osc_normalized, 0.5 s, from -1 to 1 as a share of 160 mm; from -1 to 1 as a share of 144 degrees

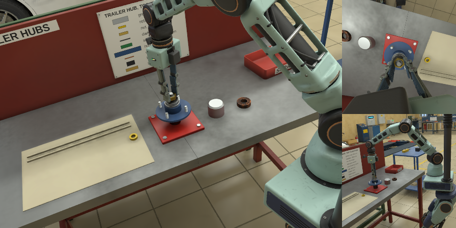R 560 102 993, 0 0 -100, -23 97 0, 31. Base. Camera -215 567 1619, 68 -39 -62, -59 -80 -13

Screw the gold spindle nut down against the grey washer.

[0.000, 0.000, 0.000, 0.001, 0.000, -0.014, 0.30, 0.000, 0.000, 0.000]
